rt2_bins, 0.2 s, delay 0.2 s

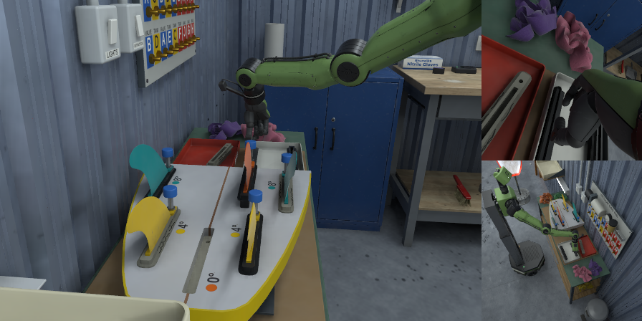R 538 -516 67, 2 28 -96, -28 -92 -28, 12, tips 18 27 106, 18 66 108, 6 44 74, -10 40 66. Base. Camera 508 710 485, 5 -93 -36, -100 -6 1

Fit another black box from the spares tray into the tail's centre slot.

0 116 127 125 122 130 79 221 128 128 128 128 128 128 128 128 128 128 128 128 128 128 128
